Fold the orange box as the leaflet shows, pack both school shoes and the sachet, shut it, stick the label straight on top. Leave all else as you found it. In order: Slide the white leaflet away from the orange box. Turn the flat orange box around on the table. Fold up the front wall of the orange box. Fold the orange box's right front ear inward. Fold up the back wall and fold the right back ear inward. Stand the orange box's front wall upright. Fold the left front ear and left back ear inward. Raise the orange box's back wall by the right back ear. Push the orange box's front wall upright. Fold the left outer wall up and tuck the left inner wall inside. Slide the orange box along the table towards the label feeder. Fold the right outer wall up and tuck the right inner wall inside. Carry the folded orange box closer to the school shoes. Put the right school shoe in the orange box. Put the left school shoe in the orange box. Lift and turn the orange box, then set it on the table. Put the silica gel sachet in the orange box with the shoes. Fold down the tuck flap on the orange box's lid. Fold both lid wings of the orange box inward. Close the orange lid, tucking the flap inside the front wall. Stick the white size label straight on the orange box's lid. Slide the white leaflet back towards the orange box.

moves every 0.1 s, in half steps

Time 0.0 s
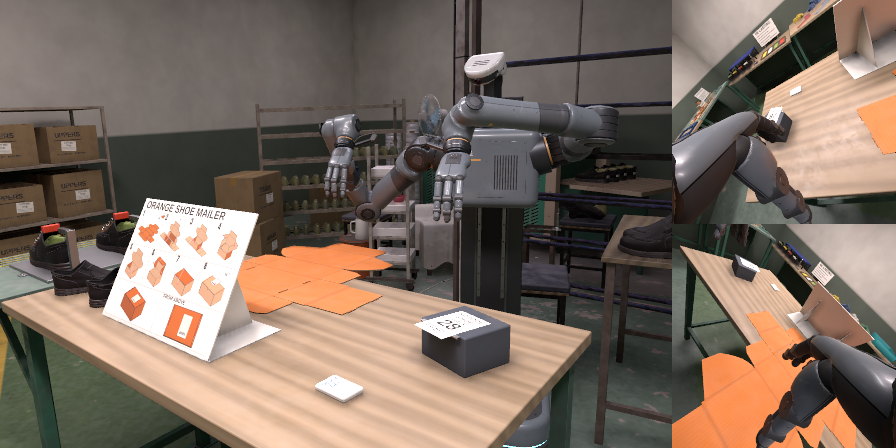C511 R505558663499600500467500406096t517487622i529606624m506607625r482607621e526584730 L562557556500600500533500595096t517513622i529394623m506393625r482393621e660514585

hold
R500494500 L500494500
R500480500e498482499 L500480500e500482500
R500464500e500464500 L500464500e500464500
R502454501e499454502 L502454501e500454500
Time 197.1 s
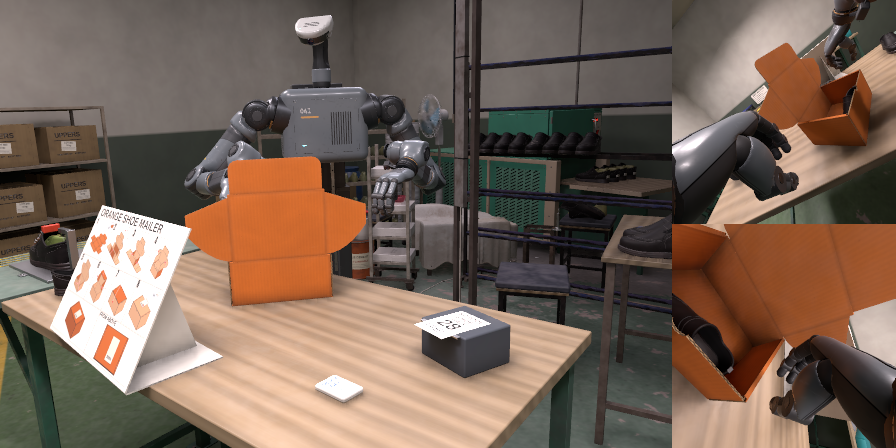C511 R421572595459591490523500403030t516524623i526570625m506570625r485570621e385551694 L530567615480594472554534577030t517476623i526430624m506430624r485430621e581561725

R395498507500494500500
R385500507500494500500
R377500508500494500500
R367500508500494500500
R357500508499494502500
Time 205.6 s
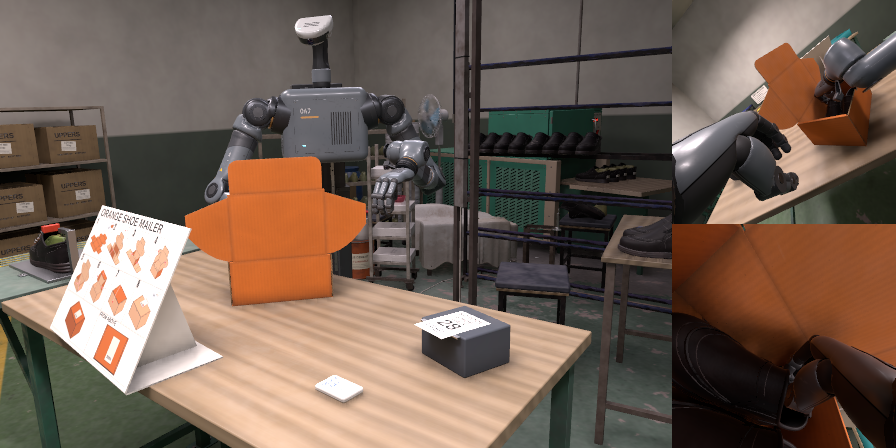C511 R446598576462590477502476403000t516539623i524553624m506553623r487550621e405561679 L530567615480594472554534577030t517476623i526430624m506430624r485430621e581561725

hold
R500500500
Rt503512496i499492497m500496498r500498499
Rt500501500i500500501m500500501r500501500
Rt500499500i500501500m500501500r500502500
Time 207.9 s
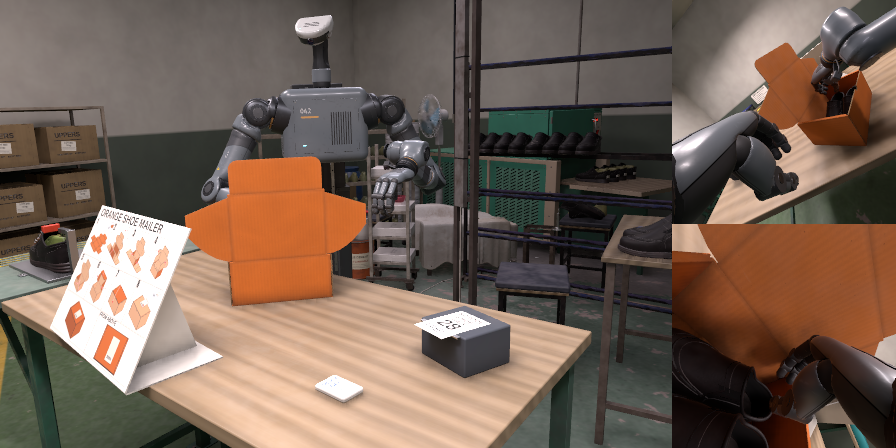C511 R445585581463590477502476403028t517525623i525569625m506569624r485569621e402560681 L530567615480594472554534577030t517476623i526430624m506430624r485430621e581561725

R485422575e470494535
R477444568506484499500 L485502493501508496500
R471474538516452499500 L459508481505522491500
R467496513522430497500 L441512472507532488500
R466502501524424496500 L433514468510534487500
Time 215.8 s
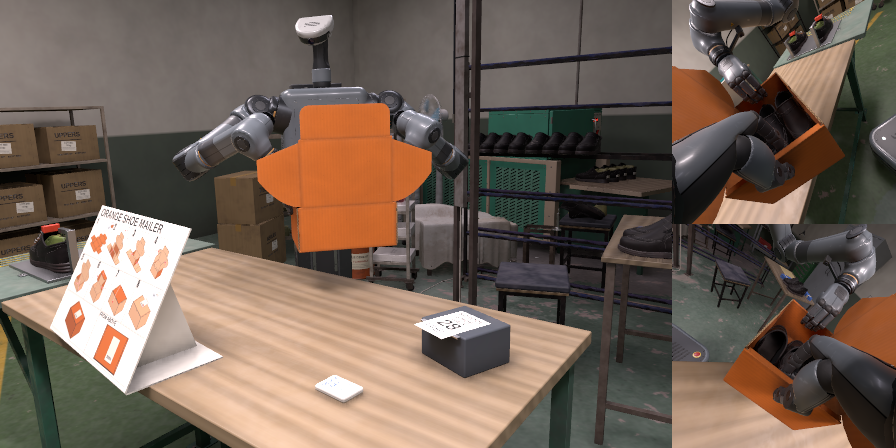C511 R472559594500600500598500520004t517536623i524556625m506557624r487556622e392532649 L533561605500600500598500519004t516464623i524444624m506443625r487443621e591542683

L507502498 B517501539
R502498497 L507502498500498500500 B521501545
B524501552
R500498500 L504500501 B527501557
B529501563
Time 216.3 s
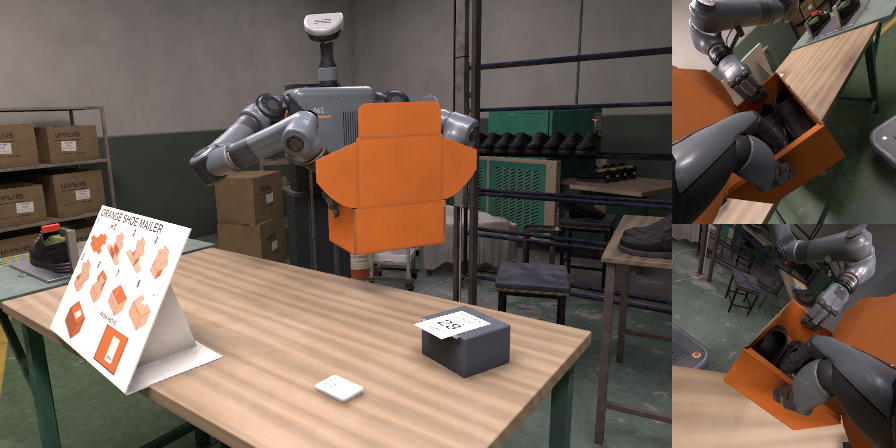C511 R500559583500600501593500538004t517536623i524556625m506557624r487556622e414532619 L558561606500600499593500537004t516464623i524444624m506443625r487443621e602542695

L506500502 B530501568
R501498498 B531501572
Lt505475489m500512494 B531502574
B531502574
B530502572
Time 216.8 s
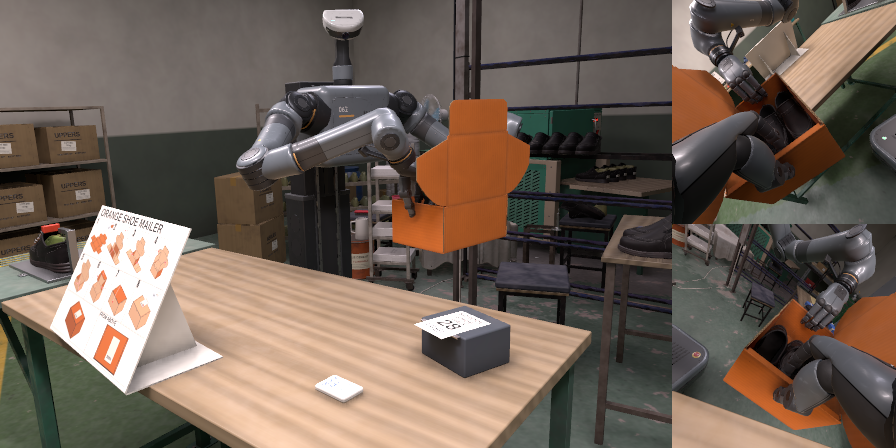C511 R551560576500600501576500565004t517536623i524556625m506557624r487556622e454532587 L599561616500600500577500564004t517464623i524444624m506444625r487443621e612542713

B529501567
L500500503 B526501562
B524501556
Rt505526489i498481492 B521501550
R496496499 B517500541
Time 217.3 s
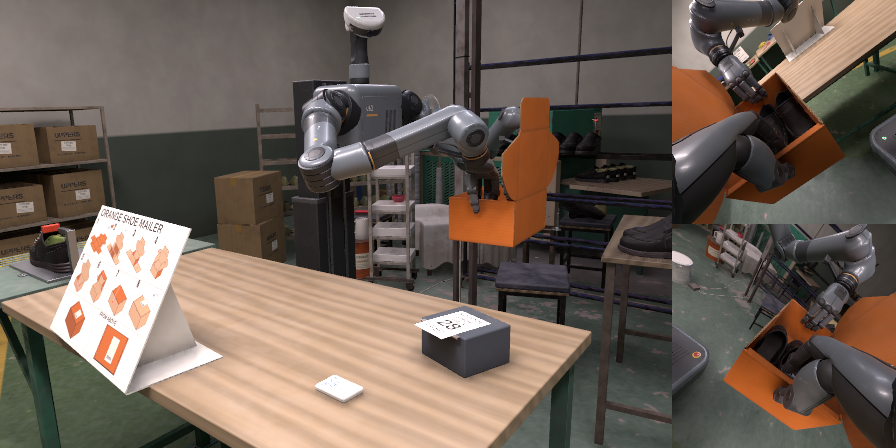C511 R589560582500600501559500581004t517536623i524556625m506557624r487556622e492532569 L626562632500600499560500580004t517464623i524444624m506444625r487443621e616542729

L499500502 B512500531
L497498500 B508500522
R492498497 B504500513
R494498495 L497498500 B504500505
B510500502
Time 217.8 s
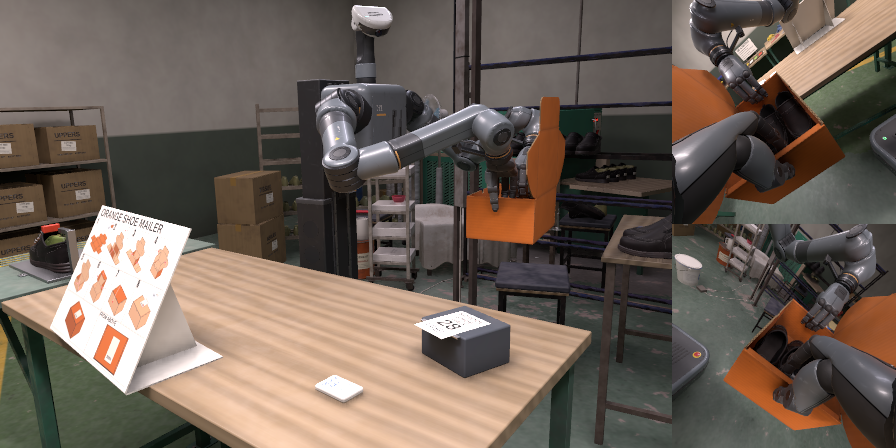C511 R599560585500600501553500585004t517536623i524556625m506557624r487556622e504532566 L633561637500600499554500584004t517464623i524444624m506444625r487443621e617542733

B521500502
B532500500
B542500497
R505502494 B550499496
B556499496
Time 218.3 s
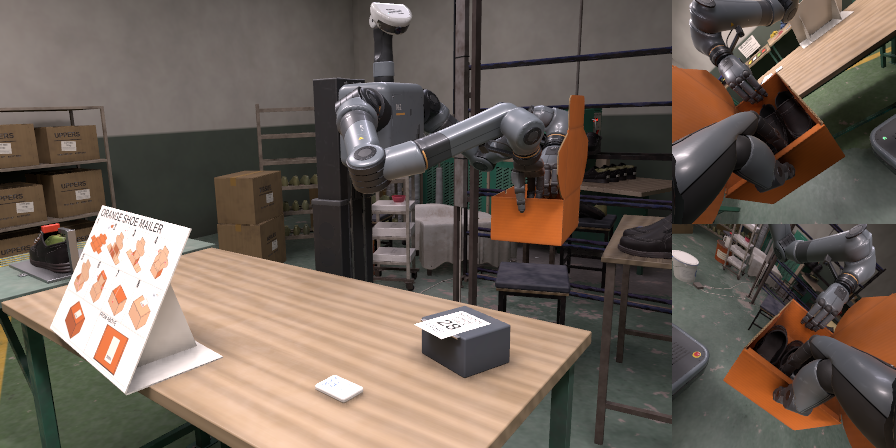C511 R613559577500600500552500585004t517536623i524556625m506557624r487556622e520532556 L647561630500600499553500584004t517464623i524444624m506444625r487443621e633542724

B561499497
B564499499
B565499500
B563499500
B561499501
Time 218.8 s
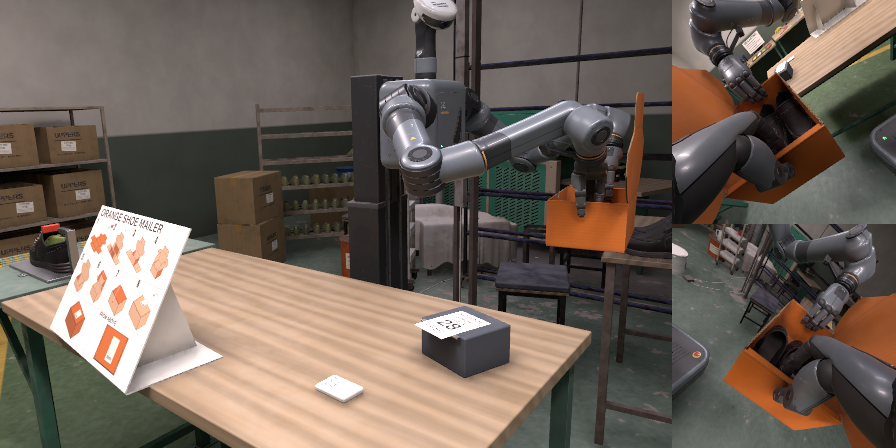C511 R644560556500600501553500585004t517536623i524556625m506557624r487556622e548532538 L678562609500600500554500584004t517464623i524444624m506444625r487443621e662542705

B557500501
B551500502
B543500501
B534500500
B524500500
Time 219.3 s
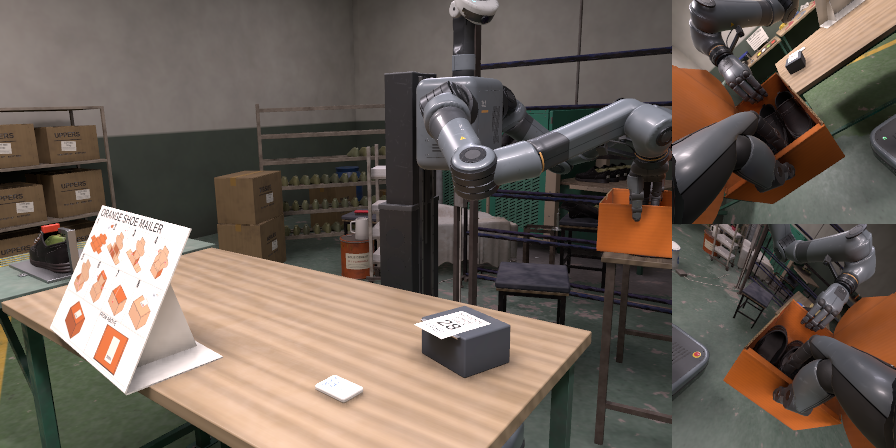C511 R665560543499600501553500585004t517536623i524556625m506557624r487556622e570532524 L699562596500600500554500584004t517464623i524444624m506444625r487443621e684542691

B513500500
B504500499
B500500496
Li499515494m500513494r500505498 B499500492
B499500485
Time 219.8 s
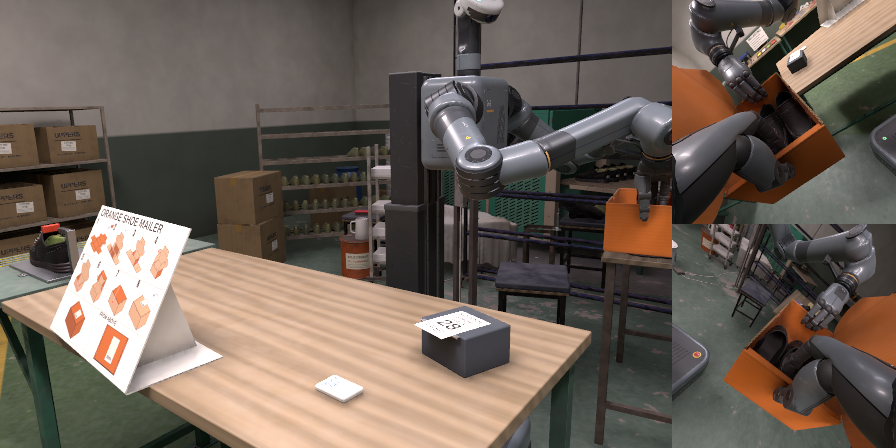C511 R667559540500600500554500584004t517536623i524556625m506557624r487556622e572532522 L702561592500600499555500583004t517464623i524444625m506444625r487443621e687542688

Rt504525490i498480491m500494498 B500500479
B500500474
L500500500 B500500469
R495498496 B499500465
B499500459
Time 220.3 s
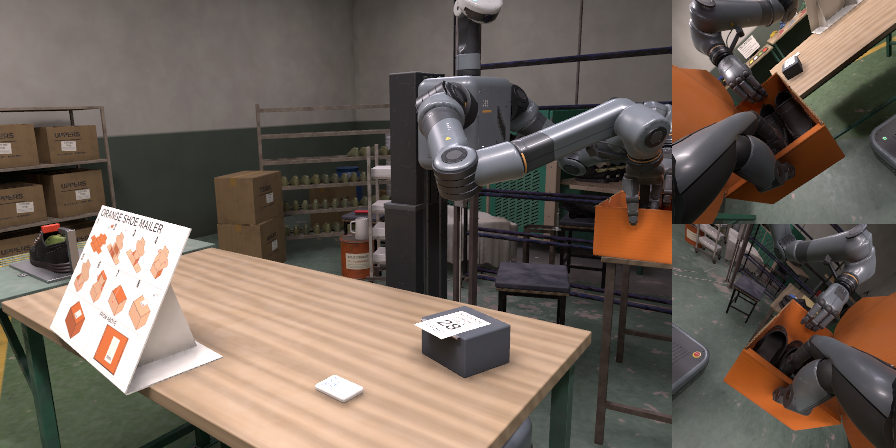C511 R656560532500600501562500578004t517536623i524556625m506557625r487556622e559532524 L696561580500600499563500577004t517464623i524444625m506444625r487443621e691542677

B499500455
B500500451
B500500447
R497498498 L502500501 B499500442
L500500500500500500500 B499500438
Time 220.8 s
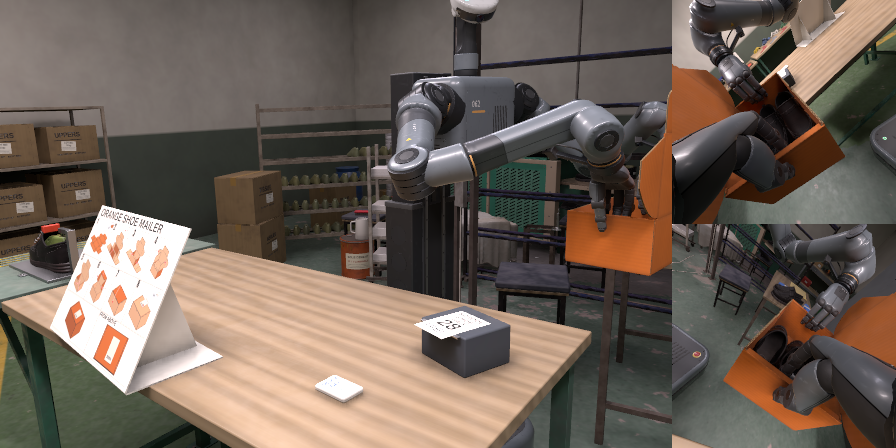C511 R636560521500600501575500567004t517536623i524556625m506557625r487556622e536532531 L683562562500600499575500566004t517464623i524444625m506444625r487443621e695542656

B499500434
B499500431
R497498498500502500500 B499500428
B499500425
Lt504475490m500513493 B499500422
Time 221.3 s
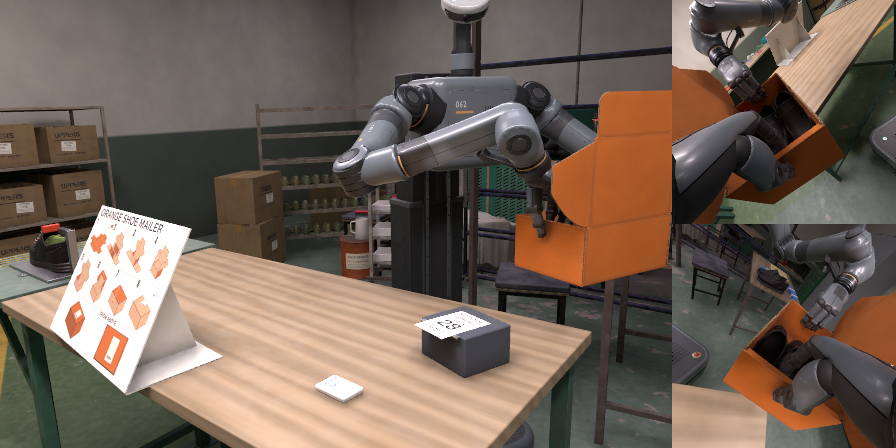C511 R599560511500600501591500542004t517536623i524556625m506557625r487556621e508532547 L655562537499600499591501541004t517464623i524444625m506444625r487443621e694542627

B499500419
B499500417
B499500416
B498500415
R496498502 B498500413
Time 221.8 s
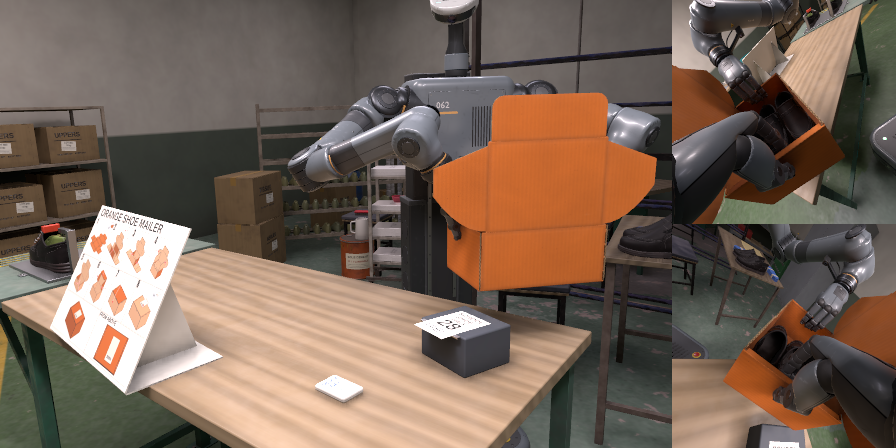C511 R557560513500600501599499512004t517536623i524556625m506557625r487556621e481532576 L618562520499600500599501511004t517464623i524444625m506444625r487443621e682542594

B499500413
B499500412
B499500413
L503500500 B499500413
B499500413
